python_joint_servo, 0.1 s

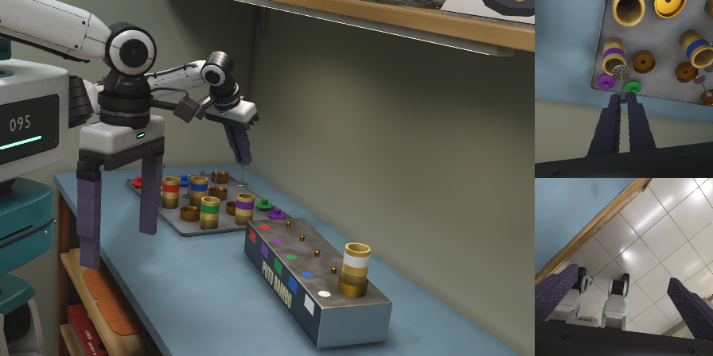R joints 149 19 -135 98 -36 74 -133, 424 -121 260, 0 0 -100, 0 -100 0, 128. L joints 115 113 -94 118 61 -104 -109, 267 650 177, 12 46 -88, -97 25 0, 11. Torso joints 376. Base. Camera 911 -870 637, -34 89 -29, 92 38 9
right.servo_j([2.599, 0.326, -2.362, 1.706, -0.622, 1.285, -2.319])
right.gripper.move(0.128)
left.servo_j([2.016, 1.977, -1.646, 2.054, 1.063, -1.823, -1.902])
left.gripper.move(0.011)
torso.move(0.376)
base.move(0.000, 0.000, 0.000)

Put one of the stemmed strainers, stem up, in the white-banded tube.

left.servo_j([1.983, 1.800, -1.664, 1.961, 1.094, -1.802, -1.822])
left.gripper.move(0.000)
